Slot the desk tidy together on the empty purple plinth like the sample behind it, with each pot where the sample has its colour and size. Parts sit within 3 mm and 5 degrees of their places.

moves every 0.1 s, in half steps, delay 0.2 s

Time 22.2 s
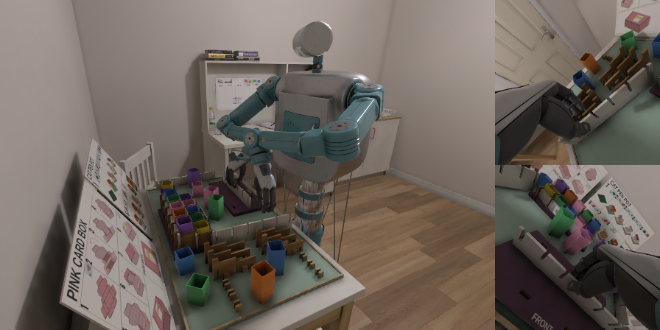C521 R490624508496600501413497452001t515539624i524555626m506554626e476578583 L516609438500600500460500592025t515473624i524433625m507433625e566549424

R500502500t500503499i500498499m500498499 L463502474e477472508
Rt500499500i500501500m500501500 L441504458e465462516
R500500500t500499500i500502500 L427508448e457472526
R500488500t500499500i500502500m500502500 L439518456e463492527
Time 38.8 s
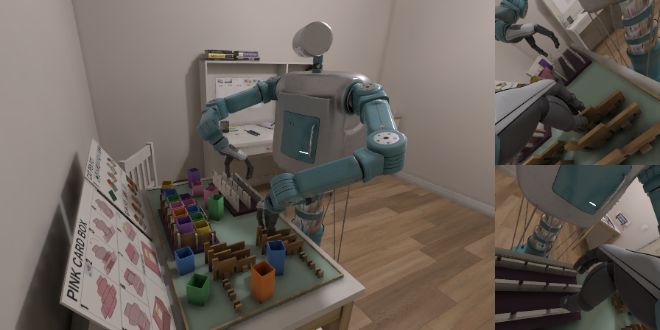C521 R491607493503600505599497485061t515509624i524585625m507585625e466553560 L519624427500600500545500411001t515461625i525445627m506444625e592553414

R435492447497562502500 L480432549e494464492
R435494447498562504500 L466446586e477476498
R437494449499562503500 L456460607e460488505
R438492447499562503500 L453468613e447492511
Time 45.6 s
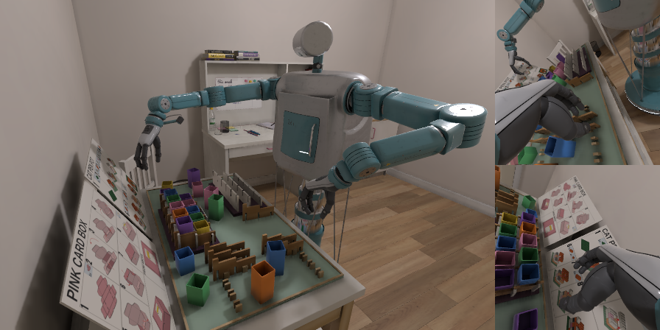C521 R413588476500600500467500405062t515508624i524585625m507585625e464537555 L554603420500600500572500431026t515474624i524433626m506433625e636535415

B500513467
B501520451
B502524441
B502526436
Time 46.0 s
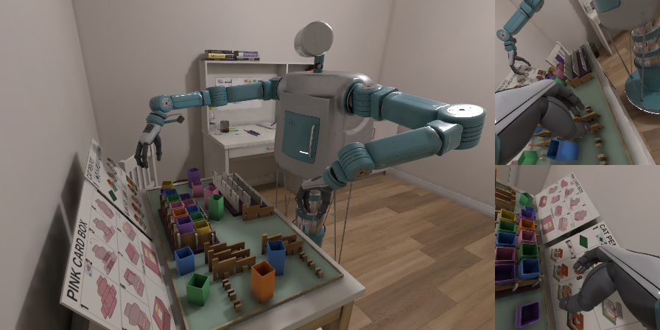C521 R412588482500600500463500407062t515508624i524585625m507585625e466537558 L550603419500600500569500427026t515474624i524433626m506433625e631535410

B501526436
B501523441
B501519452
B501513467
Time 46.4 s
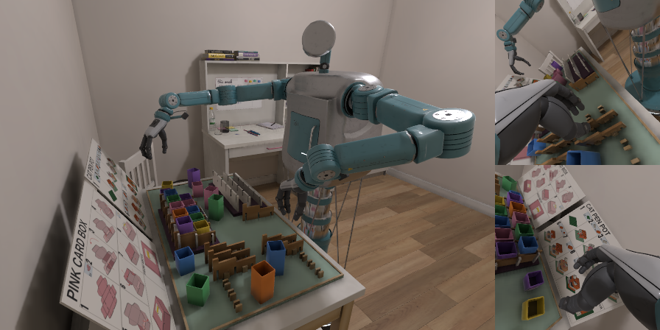C521 R410588506500600500446500416062t515508624i524585625m507585625e478537570 L533603418500600500554500416026t515474624i524433626m506433625e611535393

B500506484
hold
hold
hold
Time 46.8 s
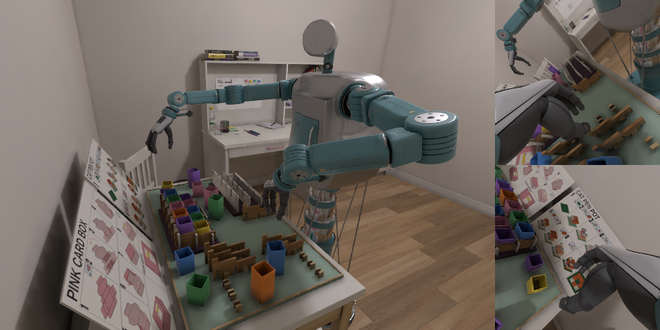C521 R410588519500600500437500422062t515508624i524585625m507585625e485537576 L523603418500600500544500410026t515474624i524433626m506433625e598535386

hold
hold
hold
R500504500 L500502500
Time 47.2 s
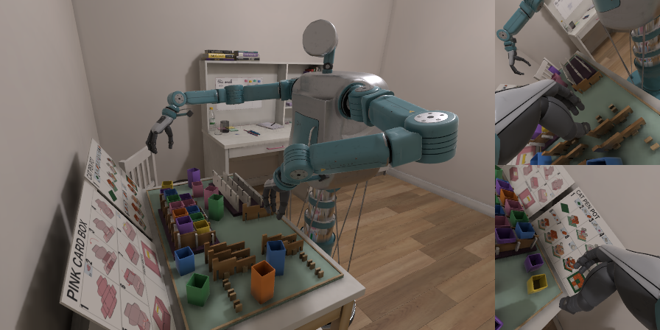C521 R410588519500600500437500422062t515508624i524585625m507585625e485537576 L523603419500600500545500410026t515474624i524433626m506433625e598535386

R499516498e499536498 L500514500e503524501
R499534498e499572498 L500532500e503550501
R500550500e499588498 L500548500e503562501
R498550501e499582496 L497548499e500558500
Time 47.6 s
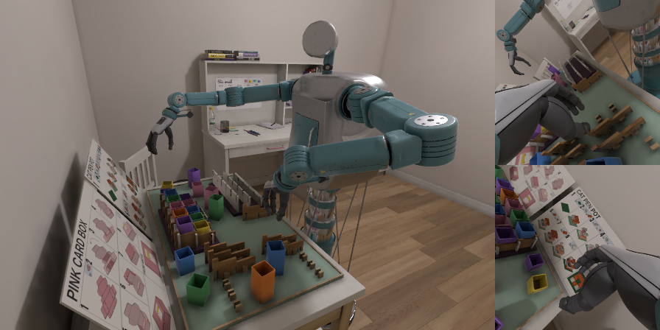C521 R411591519500600500437500422062t515508624i524585625m507585625e485540576 L524605419500600500544500410026t515474624i524433626m506433625e599537386

R500542500e498572497 L500542500e500552500
R501528502e496566498 L500530500e503546498
Re498552497 Le506532498
R500500500
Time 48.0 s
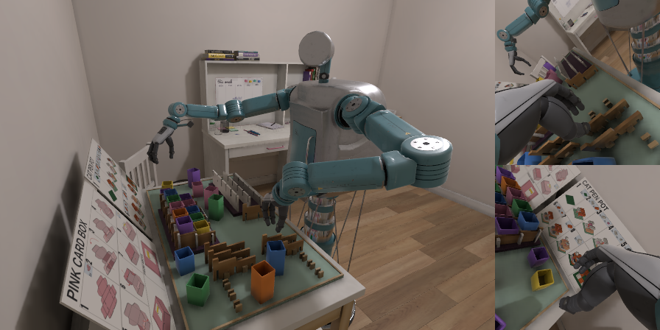C521 R410600519500600500437500422062t515508624i524585625m507585625e485557576 L523615419500600500544500410026t515474624i524433626m506433625e599549386

hold
hold
hold
L500502500
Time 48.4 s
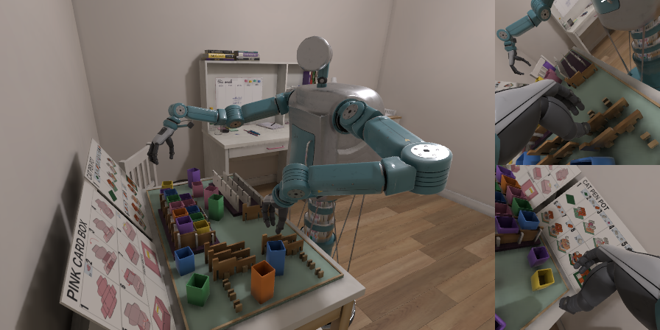C521 R411600519500600500437500422062t515508624i524585625m507585625e484564575 L523615419500600500545500410026t515474624i524433626m506433625e600553386

hold
L499502503
L498504504
hold
hold
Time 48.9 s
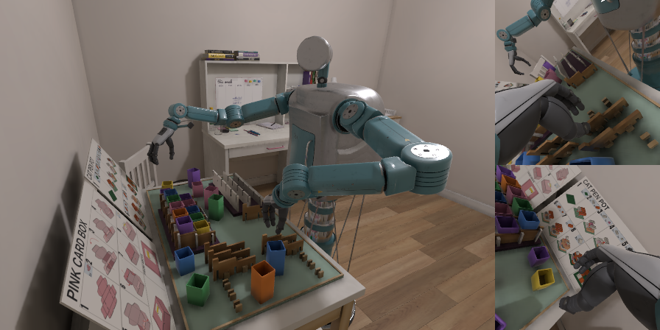C521 R411601519500600500437500422062t515508624i524585625m507585625e484564575 L523616419500600500545500410026t515474624i524433626m506433625e600553386

hold
L499526498t500496500i500505500m500505500
L499550498
L500554500t500496500i500506500m500505500
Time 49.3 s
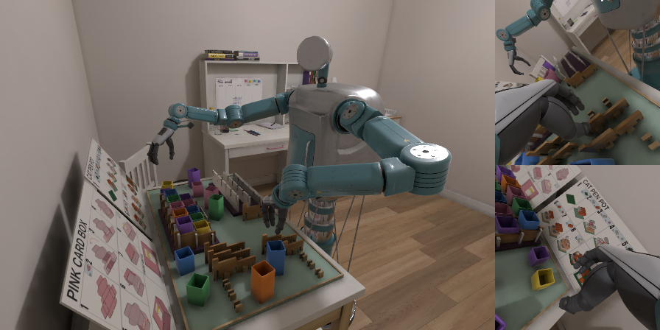C521 R411601519500600500437500422062t515508624i524585625m507585625e484564575 L523616419500600500545500410025t515474624i524433626m506433625e599554386

L500540500t500496500i500506500m500505500
L500522500i500506500m500505500
L500508500t500496501i500506500m500505500
Lt500496501i500506500m500505500
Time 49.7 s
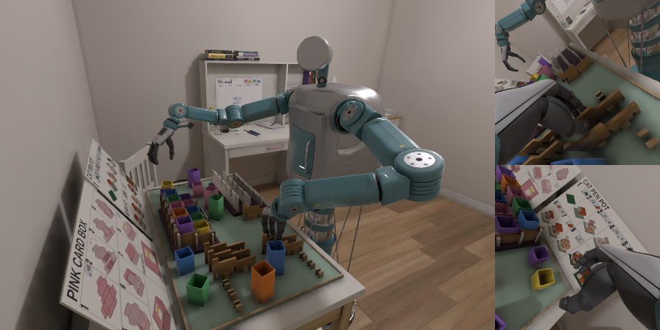C521 R410601519500600500437500422062t515508624i524585625m507585625e484564575 L523626419500600500545500410013t515468624i524441626m506440626e598558387

Lt500495500i500506500m500505500
Lt500493499m500506499
Lt500496498i499504498m500501499
Lt500491497i498506497m500502498
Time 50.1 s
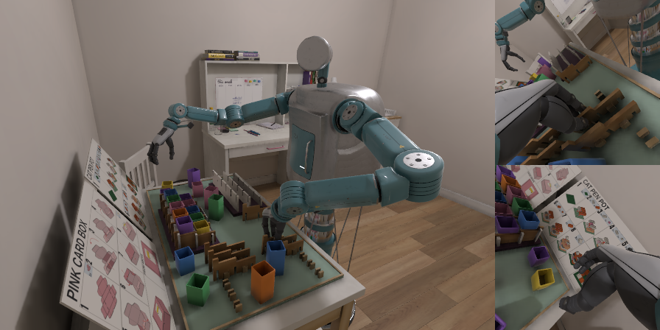C521 R410601519500600500437500422062t515508624i524585625m507585625e484564575 L523627419500600500545500410004t515465625i524446627m506446626e598558387

L500496500t501486495i498508496m500504497
L500482500t501485495m500505497
L500464500
L498442501
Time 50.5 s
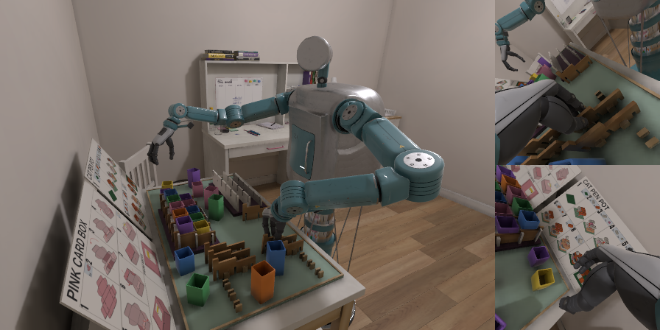C521 R410601519500600500437500422062t515508624i524585625m507585625e484564575 L523626419500600500545500410001t515463624i524447626m506446625e598558387

L497428509
L483432543
L466446578
L456458599
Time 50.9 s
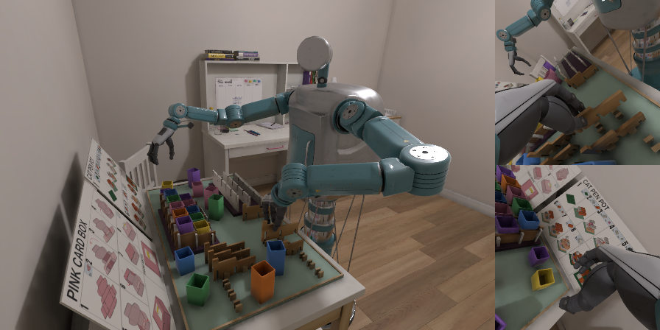C521 R411601519500600500437500422062t515508624i524585625m507585625e484564575 L522613421500600500545500411001t515463624i525447626m507446625e599554386

L453466606
L454474611
L454476611
L452478612t503487496
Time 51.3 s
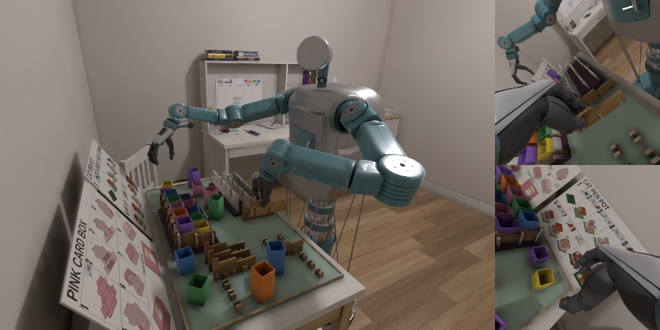C521 R410601519500600500437500422062t515508624i524585625m507585625e484564575 L513605441500600500544499410001t515463624i525447626m507446625e587562387

L453482609
L456490604
L460498592e420518546
L473512564
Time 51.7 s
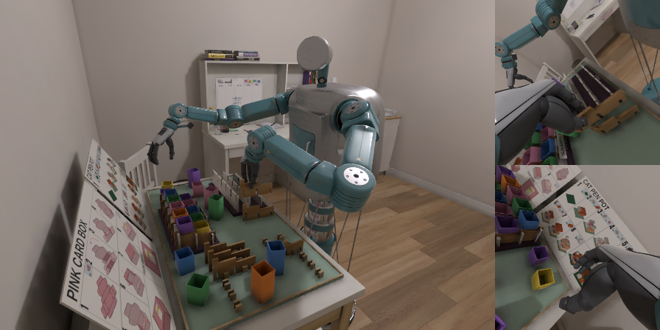C521 R410601519500600500437500422062t515508624i524585625m507585625e484564575 L503601465500600500544499410001t515463624i525447626m507446625e566571395

L486522533
L496518512
hold
L500500500501500502500
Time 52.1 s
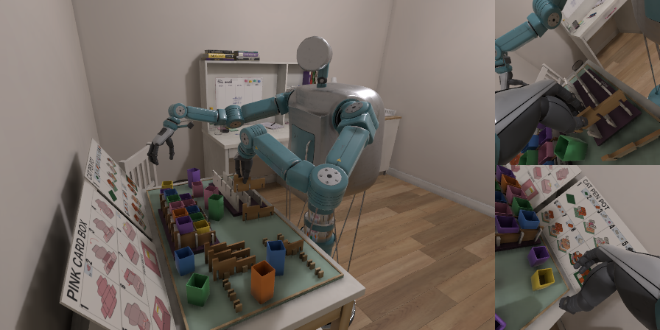C521 R410601519500600500437500422062t515508624i524585625m507585625e484564575 L498604476500600500545499410001t516463624i525447626m507446625e554574403

hold
L500500500
L498504501500496500500
L497508502499490498500
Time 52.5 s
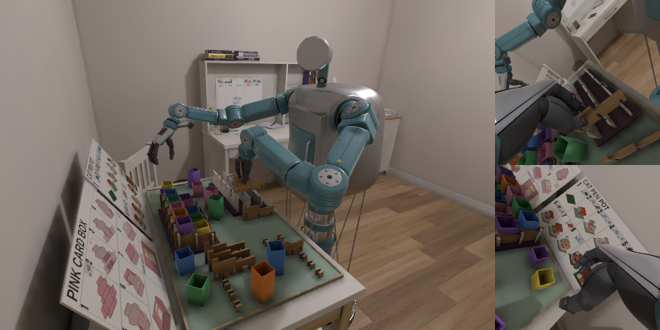C521 R410601519500600500437500422062t515508624i524585625m507585625e484564575 L498604476500600500545500410001t516463624i525447626m507446625e554575403

L497508502498488497500
L498506501
L498508501
L500516500
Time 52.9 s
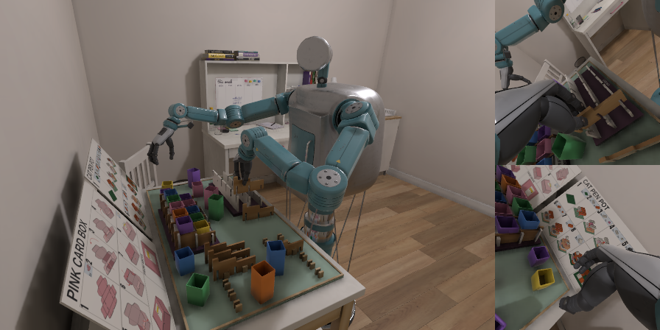C521 R410601519500600500437500422062t515508624i524585625m507585625e484564575 L498605477501600499550499413001t516463624i525447626m507446625e554575404

L500524500
L500534500498500501500
L500538500
L500540500
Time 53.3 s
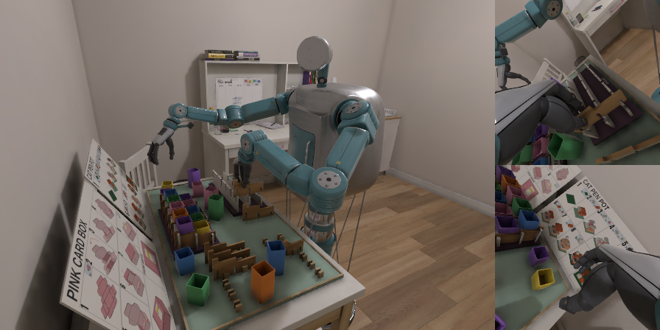C521 R410601519500600500437500422062t515508624i524585625m507585625e484564575 L498609477501600499550499414001t516463624i525447626m507446625e554577404

L500540500
L500540500
L500536500
L500532500
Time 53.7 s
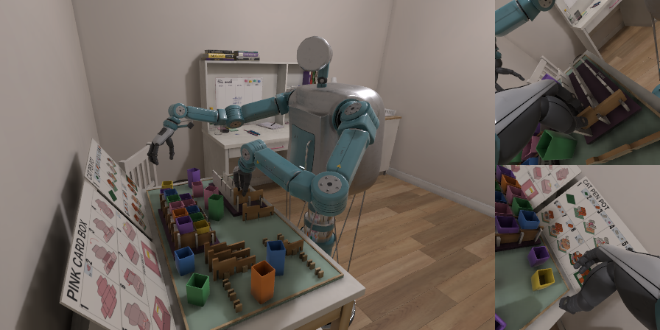C521 R410601519500600500437500422062t515508624i524585625m507585625e484564575 L498618477501600498550498413001t516463624i525447626m507446625e556580405

L500520500
L500510500t503486495i497509497
hold
hold
